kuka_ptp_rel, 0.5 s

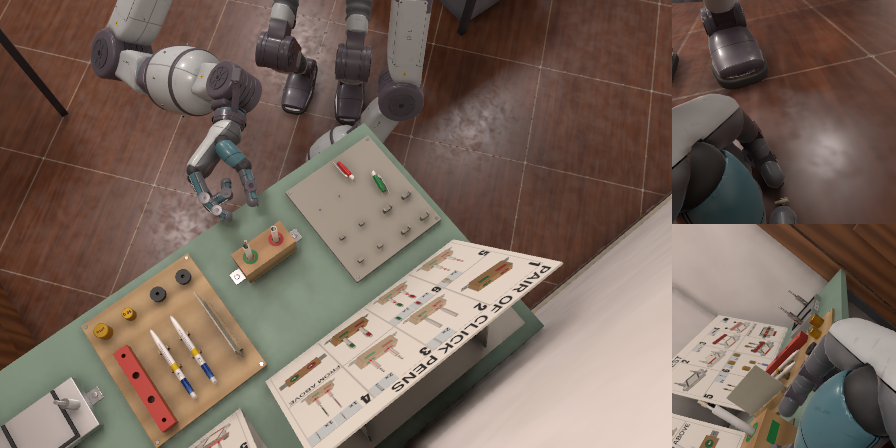R joints 76 30 -46 129 -20 -69 143, 796 -11 853, 74 67 -5, 67 -74 0, 17, tips 21 32 154, 23 84 155, 9 54 93. L joints 62 9 -83 48 53 -83 -121, 343 100 -1, -1 37 -93, 100 2 0, 9, tips 24 -37 133, 26 -80 135, 9 -54 93. Torso joints 170. Base. Camera 1156 226 1838, -34 -5 -94, -17 99 0

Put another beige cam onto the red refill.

R: GRIP(16.9)
L: GRIP(1.7)
L: SET_thumb({thumb_x 0.6, thumb_y -4.7, thumb_z -0.3})
L: SET_index({index_x 1.6, index_y 8.2, index_z 0.0})
